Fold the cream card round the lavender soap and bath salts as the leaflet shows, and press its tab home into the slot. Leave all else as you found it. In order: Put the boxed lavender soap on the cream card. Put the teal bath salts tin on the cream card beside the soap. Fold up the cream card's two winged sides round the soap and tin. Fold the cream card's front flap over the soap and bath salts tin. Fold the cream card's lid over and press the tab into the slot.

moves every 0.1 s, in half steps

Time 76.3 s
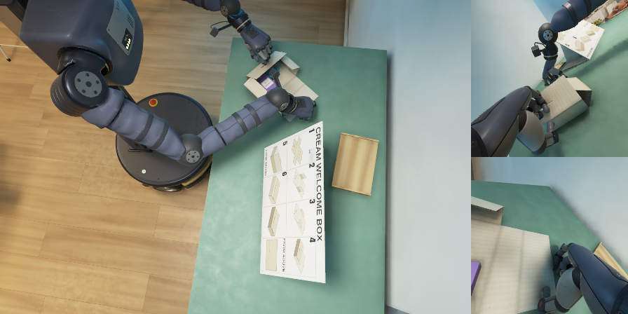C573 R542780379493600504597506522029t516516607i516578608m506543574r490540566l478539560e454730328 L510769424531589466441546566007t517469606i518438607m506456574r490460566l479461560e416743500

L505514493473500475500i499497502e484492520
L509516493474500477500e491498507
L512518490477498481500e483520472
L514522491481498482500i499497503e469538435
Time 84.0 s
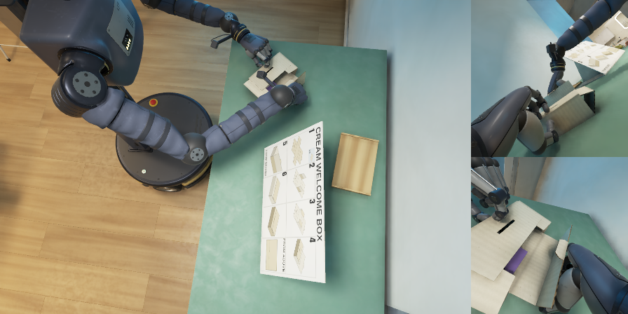C573 R533779390485599502574510567028t514517607i516577607m506543574r490540566l478539560e458726328 L514772420551565444456576548007t518468605i518436607m507456566r490458559l478459553e408750488

R490470522485518527500
R487474523482522525500t506499500i500500501
R486480525479522522500
R486486525477522521500t506499500
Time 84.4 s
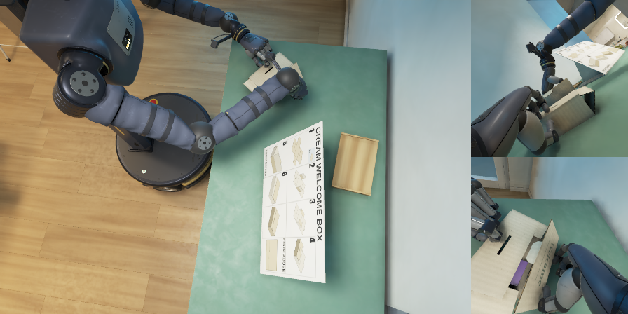C573 R531772393468594494579530553028t516517607i516576607m506543574r490540566l478539560e464721335 L514772420551565444456576548007t517468605i518436607m507456566r490458559l478459553e408750488

R487492523478522519500
R491494518482518514500i500501501
R497496507489510506500t501500500
hold
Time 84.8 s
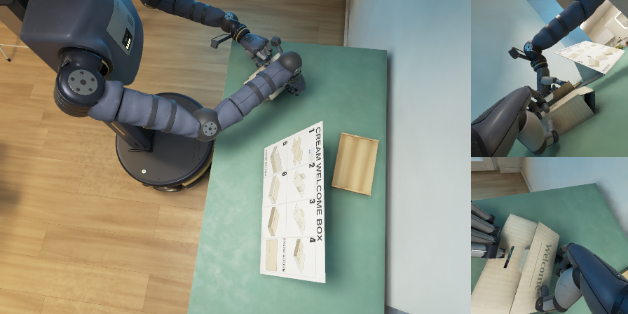C573 R528771397457590488581544539029t519516607i516578608m506543574r490540566l478539560e468717342 L514772420551565444456576548007t517468605i518436607m507456566r490458559l478459553e408750488

Rt499500500
Rt499500500
Rt498500500
Ri500499499
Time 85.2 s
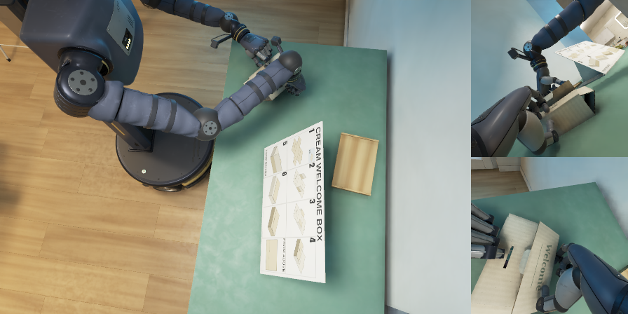C573 R528771397457589487581544538029t518516607i516578608m506543574r490540566l478539560e468717342 L514772420551565444456576548007t517468605i518436607m507456566r490458559l478459553e408750488

Rt498500500
hold
hold
Rt499500500
